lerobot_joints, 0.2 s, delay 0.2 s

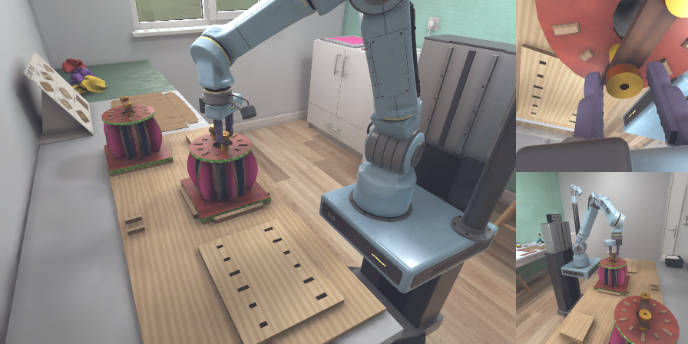R joints -19 23 -56 110 3 69 -12, 450 -180 214, 0 0 -100, -81 -59 0, 35. Torso joints 448. Base. Camera 677 475 540, -38 -76 -53, -89 45 0
{"j1.pos": -18.6, "j2.pos": 22.9, "j3.pos": -55.9, "j4.pos": 110.1, "j5.pos": 3.2, "j6.pos": 68.7, "j7.pos": -12.1, "grip.pos": 48, "t1.pos": 447.9, "forward.pos": 0.0, "left.pos": 0.0, "turn_left.pos": 0.0}

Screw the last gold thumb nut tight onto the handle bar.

{"j1.pos": -10.4, "j2.pos": 16.7, "j3.pos": -42.6, "j4.pos": 112.8, "j5.pos": -4.0, "j6.pos": 64.9, "j7.pos": -55.4, "grip.pos": 48, "t1.pos": 447.4, "forward.pos": 0.0, "left.pos": 0.0, "turn_left.pos": 0.0}
